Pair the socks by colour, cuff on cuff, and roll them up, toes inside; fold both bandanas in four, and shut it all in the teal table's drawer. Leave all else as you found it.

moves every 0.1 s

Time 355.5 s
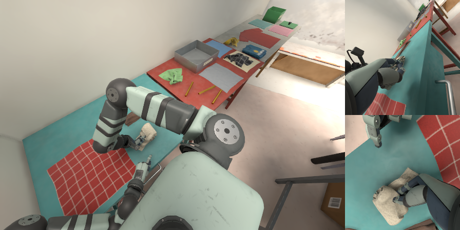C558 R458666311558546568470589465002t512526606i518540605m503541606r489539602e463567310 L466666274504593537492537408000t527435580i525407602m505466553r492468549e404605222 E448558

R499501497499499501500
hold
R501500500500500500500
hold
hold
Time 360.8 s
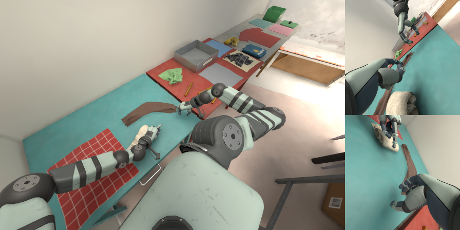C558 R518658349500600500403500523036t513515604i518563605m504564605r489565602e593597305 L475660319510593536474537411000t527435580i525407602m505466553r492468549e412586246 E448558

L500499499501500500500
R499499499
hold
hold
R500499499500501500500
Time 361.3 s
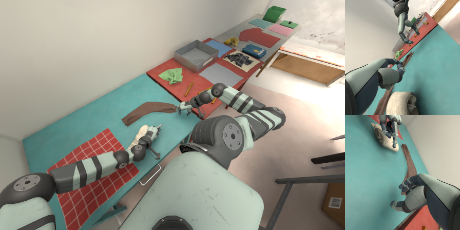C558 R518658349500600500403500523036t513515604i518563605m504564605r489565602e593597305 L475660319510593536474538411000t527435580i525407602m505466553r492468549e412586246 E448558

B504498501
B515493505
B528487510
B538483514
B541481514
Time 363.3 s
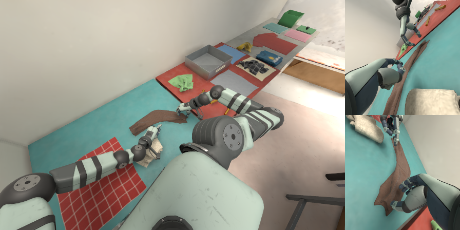C558 R517661349499600500403499524036t513515604i518563605m504564605r489565602e592597305 L475660319510593536474538411000t527435580i525407602m505466553r492468549e412586246 E448558

R495515497501499501500
R497512498
R499508499
R500507499
R501506499
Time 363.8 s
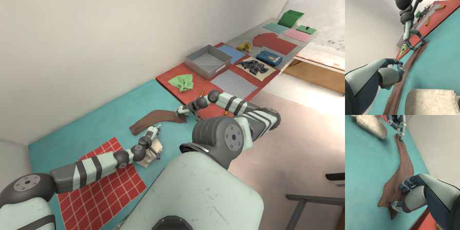C558 R516668348499600500403498523036t513515604i518563605m504564605r489565602e591599306 L475660319510593536474538411000t527435580i525407602m505466553r492468549e412586246 E448558

R501504498
hold
R500499499
hold
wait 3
R499498498
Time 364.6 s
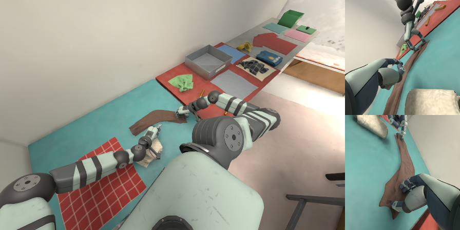C558 R516669348498600500403498523036t513515604i518563605m504564605r489565602e591600305 L475660319510593536474538411000t527435580i525407602m505466553r492468549e412586246 E448558

hold
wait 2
R500500499
R500501499
R500502499
R500502499
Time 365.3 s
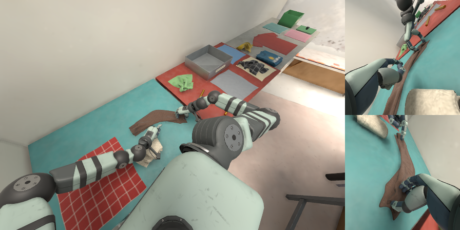C558 R515669348498600500403498523036t513515604i518563605m504563605r489565602e591600306 L475660319510593536474538411000t527435580i525407602m505466553r492468549e412586246 E448558

R500502499
R501502498
R501502498
R501502499
hold
hold
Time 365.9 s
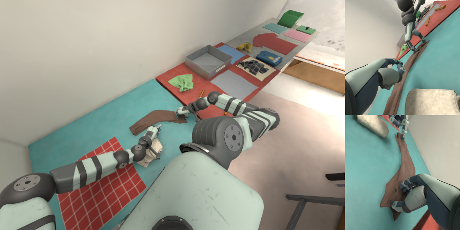C558 R515670349498600501403498523036t513515604i518563605m504563605r489565602e591600306 L475660319510593537474538411000t527435580i525407602m505466553r492468549e412586246 E448558

Ri500501500
Ri500502501m499501501
R500502499t500503500i500498500m500497500r500496500
R499502499t500505500i500496500m500496500r500495500
R498502499i500496500m500495500r500495500
R498502499t500504500i500496500m500495500r500495500
R498502499t500504500i500497500m500496500r500495500
R498502499t500504500i500497500m500495500r500494500
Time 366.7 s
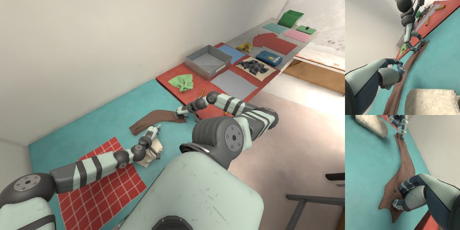C558 R514670349498600501403498523026t513519604i518558605m503558605r489558602e591600307 L475660319510593536474538411000t527435580i525407602m505466553r492468549e413586246 E448558

R498502499t500504500i500497501m500496500r500494500
R498502499t500504500m500496500r500494500
R498502499t500504500i500498501m500496500r500494500
R498502499t500505500i500496500m500496500r500494500
R499502499t500505500i500496500m500496500r500494500
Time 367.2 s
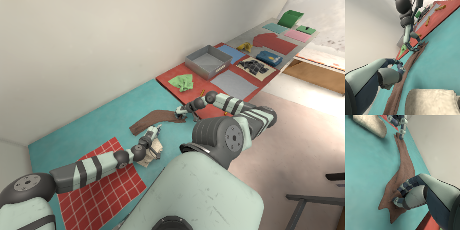C558 R512670349498600501403498523014t513525605i517551605m503551605r489549602e590600308 L475660319510593537474538411000t527435580i525407602m505466553r492468549e412586246 E448558

Rt500505500m500496501r500494500
Rt500506500i500497501m500496501r500494500
Rt499506500i500496501m500495500r500494500
R502502498t499507499i500495500m500494499r500495499
Rt500508499i500493499m500493499
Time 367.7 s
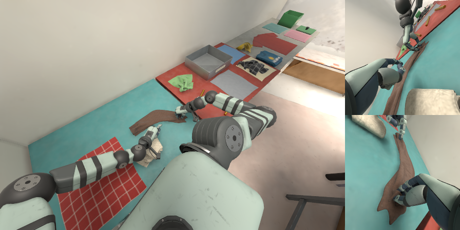C558 R512670349498600501403498523005t513529605i518547606m503546606r489540603e590600309 L475660319510593537474538411000t527435580i525407602m505466553r492468549e413586246 E448558

Rt500509499i500495499m500494499
Rt500503499i500497499m500493499
R502502498t500509497i500494498m500497498
Rt501515495i499490497m501495497
Rt501520493i499488496m501494497
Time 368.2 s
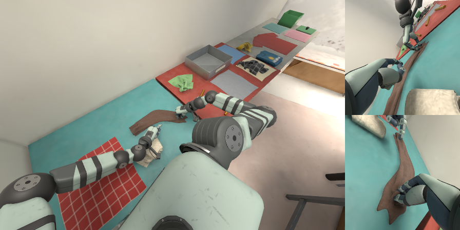C558 R512670349498600501403498523001t513531605i518545606m503543606r489539602e590600309 L475660319510593536474538411000t527435580i525407602m505466553r492468549e413586246 E448558

Rt501520493i499487495
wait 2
Ri497489496
hold
R501498499499500497500t501517494i497492497m501495497r500501501
R502497498497500490500t501505498i499503500m500506499r499509501
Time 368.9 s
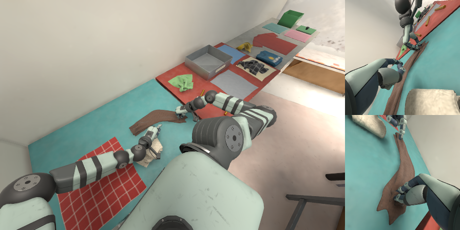C558 R512669349499600500403499523000t512530606i518543606m503543606r489539602e589600310 L475660319510593537474538411000t527435580i525407602m505466553r492468549e412586246 E448558

R503497497497500488500t500489499i500516500m500517499r499523502
R504497498498500493500t500483499i500521500m500522500r500522500
R505498497499500497500t500480499i500521498m500518499r500519500
R505498497500500498500t500488500i500518497m500510500r501510498
R504498497t500496500i500512497r501505499
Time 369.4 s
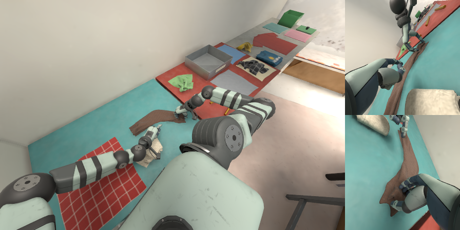C558 R515668348512599497403513522040t512513604i517565605m503565605r489564603e588595315 L475660319510593537474538411000t527435580i525407602m505466553r492468549e412586246 E448558

R504498498500500499500i500506498m500501500
R504499499500500500500i500498501
R503501499501500505500i500495502
R502502498502500509500i500495502
R503503498503500510500
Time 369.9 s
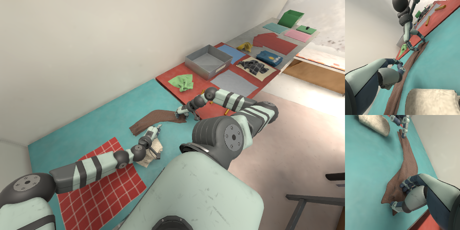C558 R516669348506600498403506522041t512513605i517567605m503566605r489566602e590597310 L475660319510593536474538411000t527435580i525407602m505466553r492468549e413586246 E448558

R503502498503500508500i500498500
R501501498
R500500499500500501500i500498500
hold
hold
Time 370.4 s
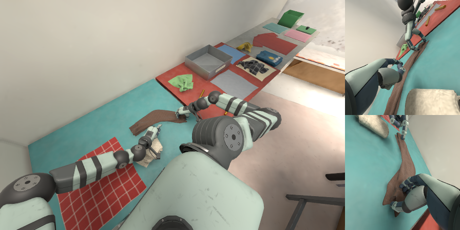C558 R516669348499600500403499523040t512513605i517566605m503566605r489566602e592599305 L475660319510593536474538411000t527435580i525407602m505466553r492468549e412586246 E448558

R500500499501500503500
R499500500502500506500e500508491
Ri501499500
hold
hold
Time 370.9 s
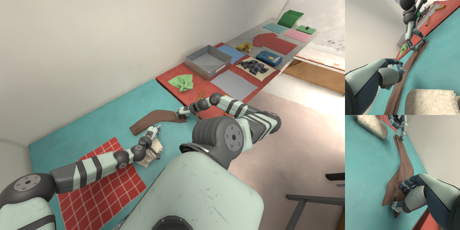C558 R516670349493600502403493522040t512513605i518565605m503566605r489566602e592601303 L475660319510593537474538411000t527435580i525407602m505466553r492468549e412586246 E448558

Ri500501500
hold
R500500498
R500501499
R500501499
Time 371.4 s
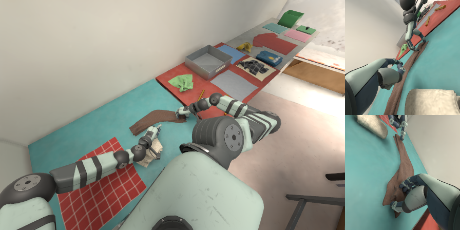C558 R516670349493600502403493522040t512513605i518565605m503566605r489566602e592601303 L475660319510593536474538411000t527435580i525407602m505466553r492468549e412586246 E448558

R500502499i499501500
hold
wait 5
Rt500501499i500500501m500499500r500499500
R499502499t500505500i500496500m500496500r500496500
R498502499i500495500m500495500r500495500
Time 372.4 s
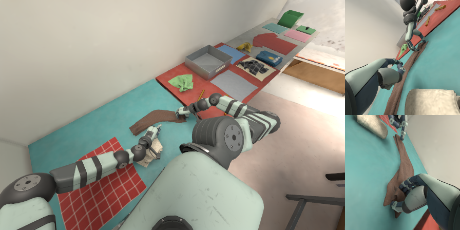C558 R515670349493600502403493522036t512515604i517563605m503563605r489564602e591602303 L475660319510593537474538411000t527435580i525407602m505466553r492468549e412586246 E448558

R498501500i500494500r500495500
R498501500t500504500m500496500r500495500
R498502499t500504500i500495500m500496500r500495500
R498502499t500505500i500495500m500496501r500495500
R499502499t500504500i500495500m500496501r500495500
